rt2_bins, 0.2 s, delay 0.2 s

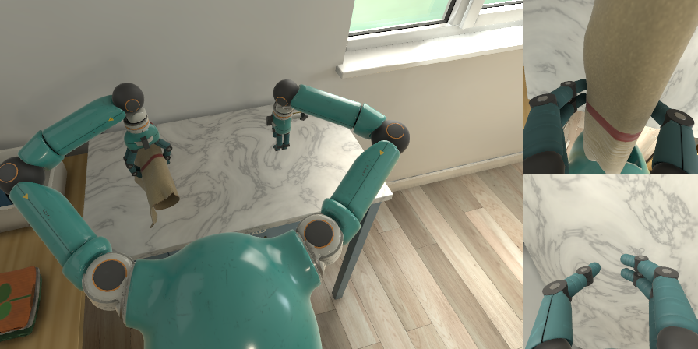R 539 -246 953, 26 1 -97, -97 -4 -26, 28, tips 0 -23 146, 12 22 147, -12 22 147. L 452 151 1010, 0 0 -100, 30 -95 0, 65, tips 0 43 146, 12 -37 146, -12 -40 147. Base. Camera -296 -10 1748, 65 -14 -75, -22 -98 0

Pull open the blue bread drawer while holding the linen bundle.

0 128 128 128 128 128 128 198 128 128 128 128 128 128 128 128 128 128 128 128 128 128 128 154 128 128 128 128 128 128 128 128 128 122 126 128
